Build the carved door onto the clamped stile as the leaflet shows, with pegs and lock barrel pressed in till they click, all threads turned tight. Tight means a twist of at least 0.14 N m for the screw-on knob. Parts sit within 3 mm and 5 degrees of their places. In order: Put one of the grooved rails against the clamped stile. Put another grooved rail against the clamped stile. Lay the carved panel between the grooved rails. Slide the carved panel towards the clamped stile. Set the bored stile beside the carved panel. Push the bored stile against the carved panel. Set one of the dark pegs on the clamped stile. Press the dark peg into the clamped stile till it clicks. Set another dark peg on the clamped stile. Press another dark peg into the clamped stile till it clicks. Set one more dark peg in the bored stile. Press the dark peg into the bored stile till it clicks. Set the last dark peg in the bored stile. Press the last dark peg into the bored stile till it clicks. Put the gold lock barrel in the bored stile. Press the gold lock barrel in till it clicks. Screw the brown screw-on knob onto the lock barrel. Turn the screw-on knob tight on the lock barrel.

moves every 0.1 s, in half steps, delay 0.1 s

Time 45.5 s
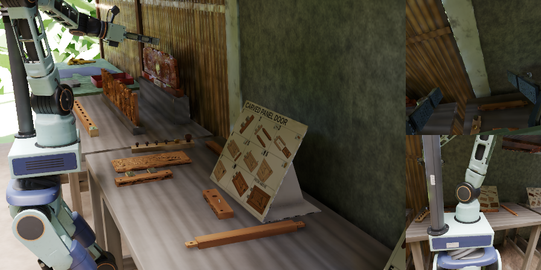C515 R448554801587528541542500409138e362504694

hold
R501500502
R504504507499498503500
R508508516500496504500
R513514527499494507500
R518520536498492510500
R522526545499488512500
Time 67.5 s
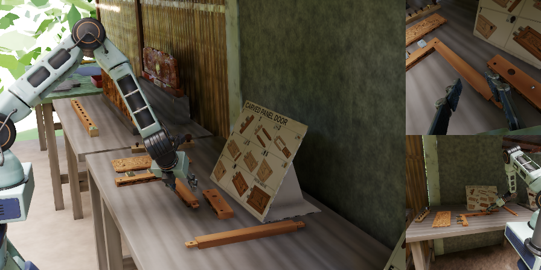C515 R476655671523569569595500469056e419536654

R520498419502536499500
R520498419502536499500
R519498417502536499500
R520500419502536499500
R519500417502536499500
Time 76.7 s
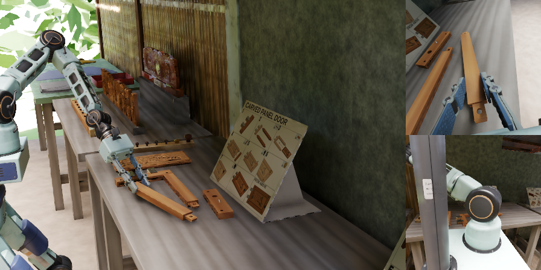C515 R439656692551563441424500435035e358553780

B496529500
B496526500
B497524500
B497521500
B497519500
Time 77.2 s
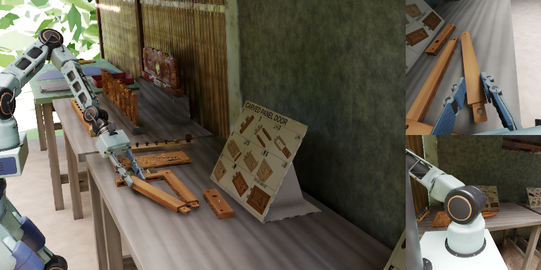C515 R434656706551563441424500435035e353553794

B498516500
B499513500
B499509500
B499506500
hold
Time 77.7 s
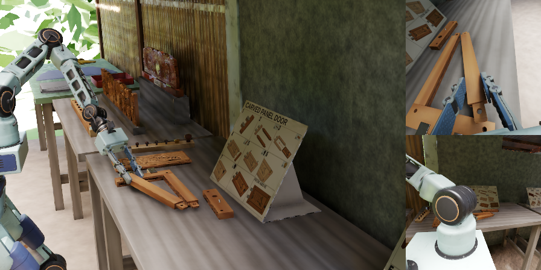C515 R432656712551563441424500435035e351553800

hold
hold
hold
hold
R496500502500504500500
R492500502500510500500
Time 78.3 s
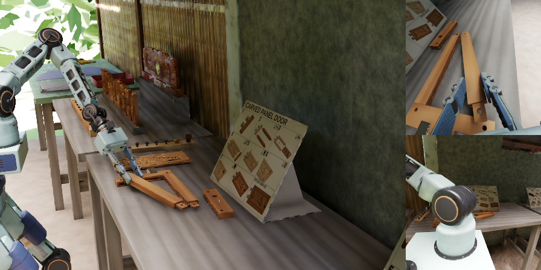C515 R432656712550563441424500435035e351554800

R487500506499516498500
R482500509499522498500
R478500513497526499500
R474498515497530499500e443618530
R473498513499530498500e460590518
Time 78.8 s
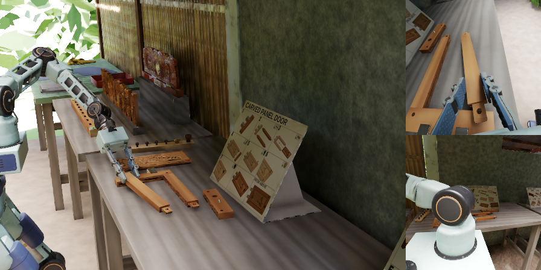C515 R427656715535563431411499455035e336580812

R478500511499524498500e480558505
R485502505499516498500e492534502
R491500504497512499500e497524504
R495498503500506500500e502506499
R497502499e502504499
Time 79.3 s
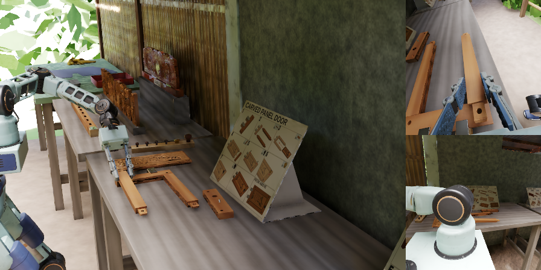C515 R423656717525562426405500469035e333589813

hold
hold
R506500481
R514500460
R518500446500502500500e555490489
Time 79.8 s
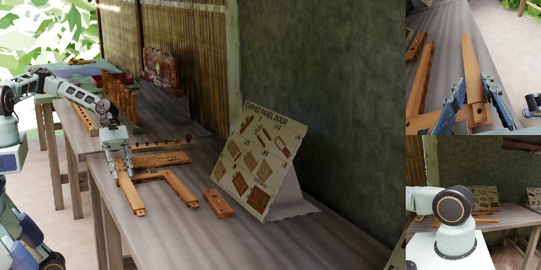C515 R424656714525562426405500468035e338588812

R518504446e553494490
R512512465e539502490
R504524485e518512496
R498530501
R498526505
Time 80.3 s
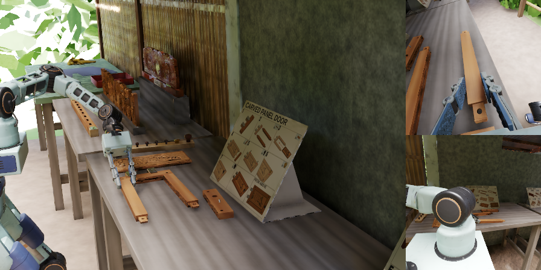C515 R427660705524562425405500469035e345590810

R496518511
R495510516
R494504519
R495504516
R496504511
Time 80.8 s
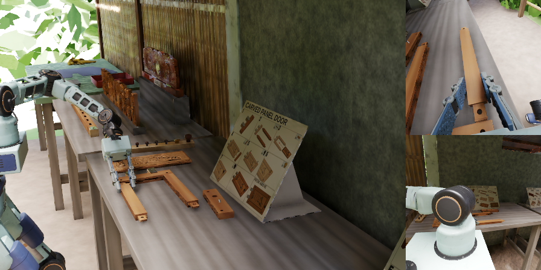C515 R426662708524562425405500469035e342592811

hold
hold
R497504508
R495504516
R491502522
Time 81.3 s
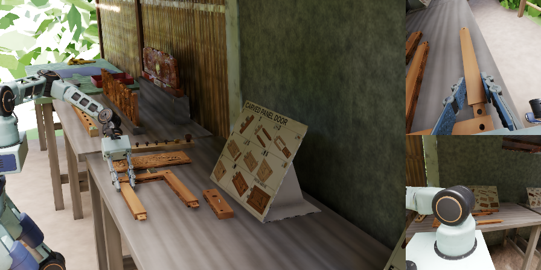C515 R425662709524562425405500469035e341592812

R490502525e478502504
R491500522e481504503
R493500517e487502500
Re492496502
R497500508
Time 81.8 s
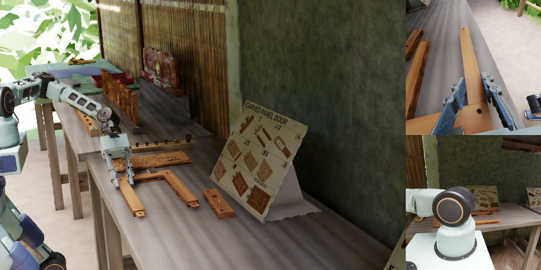C515 R424662714524562425405500469035e336593812

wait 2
R498500505
R497500504
R498500501501502502500
R498500501503502501521
R500500500503502501500
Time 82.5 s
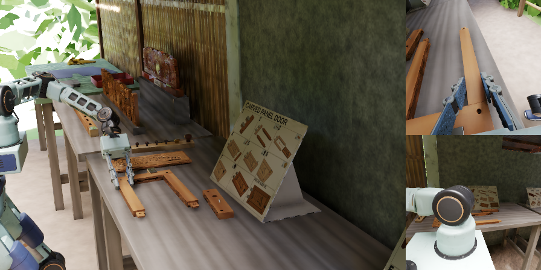C515 R424662714524562425405500470036e337593812

hold
hold
hold
R500494500
R500486500
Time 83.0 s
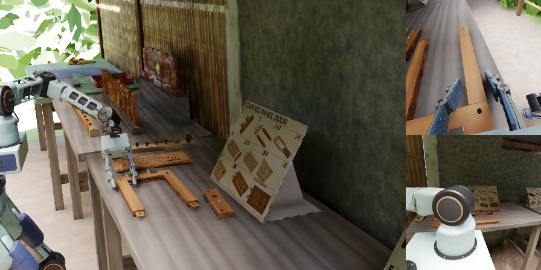C515 R424662714523563426405500470056e337592812

R500474504500496500500
R501466511500492500500e483478502
R503464521500484500500e470470503
R506468530500476500500e462460503
R507472541500470500500
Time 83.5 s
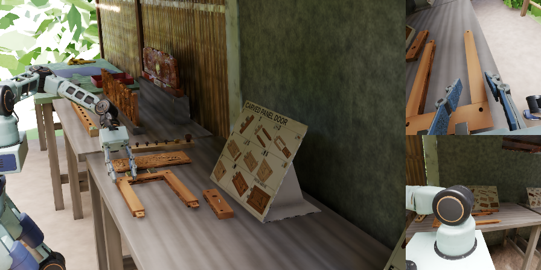C515 R424654717530563428408500461056e331584813

R507476546500466500540
R509482549499464498540
R509486551497464499540
R511492555498462501540e479422479
R510498553500462500540e498406470
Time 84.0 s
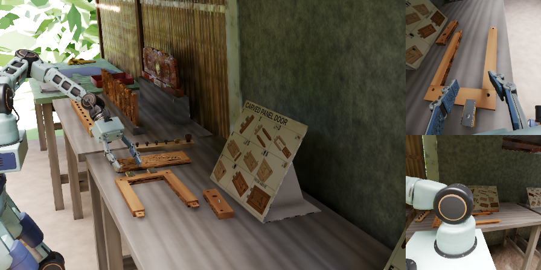C515 R427649730552562441425499434085e322565811

R508500552500462500540
R509500554500464500528
R509500556501464502500e540406449
R512500556501462502500e543418448
R511500559502462499500e546432448
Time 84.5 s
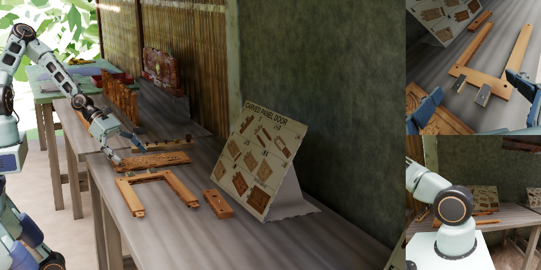C515 R430649746570563465456499410133e329541799

R513500558502462499500e545446456
R513500558501464502500e543458461
R515502562501464502500e544466463
R515502562500462500500e543472465
R513504558502462499500e544480467
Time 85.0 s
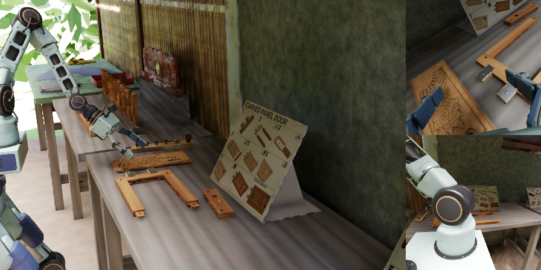C515 R435649763577563491489499401133e339530789

R509508554503462501500e544486472
R506510548501462502500e544492476
R502512546501464502500
R501512538501470502500
R497508526500478500500
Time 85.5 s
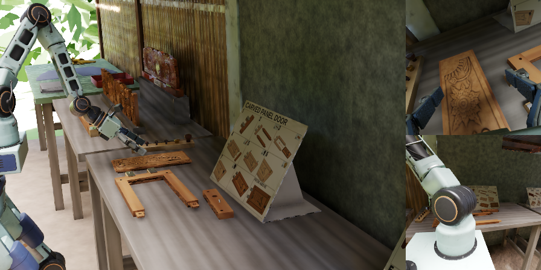C515 R436652775576563515520499402133e349529783

R496506515502486499500
R497504508503492501500
hold
R500498500500500500500
hold
